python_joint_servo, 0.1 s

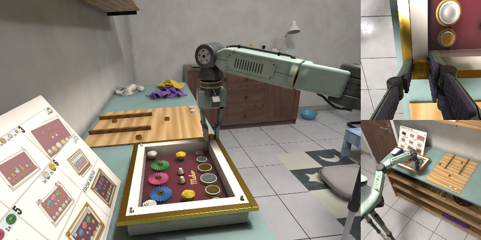R joints -38 99 81 80 -98 -100 49, 808 -25 75, 0 0 -100, 100 -4 0, 23. Torso joints 571. Base. Camera 956 656 383, -7 -93 -35, -99 9 -5
arm.servo_j([-0.665, 1.732, 1.418, 1.395, -1.705, -1.749, 0.856])
arm.gripper.move(0.023)
torso.move(0.571)
base.move(0.000, 0.000, 0.000)

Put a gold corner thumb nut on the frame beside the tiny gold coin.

arm.servo_j([-0.663, 1.727, 1.414, 1.390, -1.698, -1.753, 1.312])
arm.gripper.move(0.000)
